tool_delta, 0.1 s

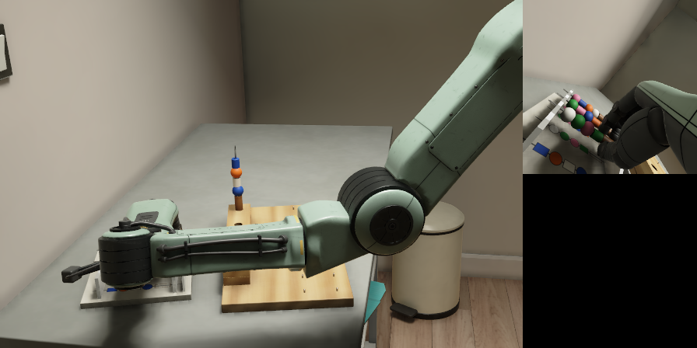R -202 515 1016, 7 81 58, -2 -58 81, 10, tips 19 40 149, 31 69 150, 8 70 150, -14 52 67. Camera 567, -2 35 94, 100 5 0

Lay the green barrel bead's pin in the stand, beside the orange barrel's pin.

R501500500500500500501t500499500i500501500m500501500r500500500
